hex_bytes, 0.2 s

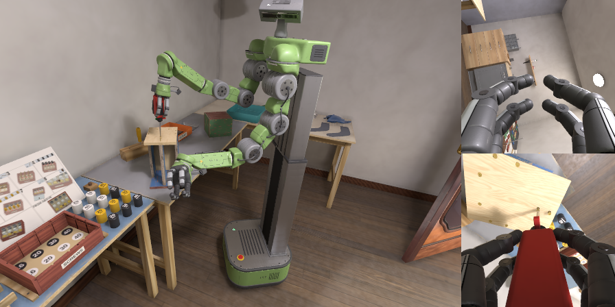R -338 392 1136, -20 97 -11, 49 0 -87, 34, tips 17 -25 145, 18 25 145, -18 26 146, -18 -23 145. L -142 447 593, 8 -21 -97, -20 -96 19, 11, tips 18 14 147, 18 -14 146, -18 -14 147, -18 14 146. Base. Camera 1620, 2 47 88, 100 -5 0

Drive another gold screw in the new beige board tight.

7FB7FE811800800800D838008008008008008008008008008008008007FB7FE802800800800E82800800800800800800800800800800800800800800800
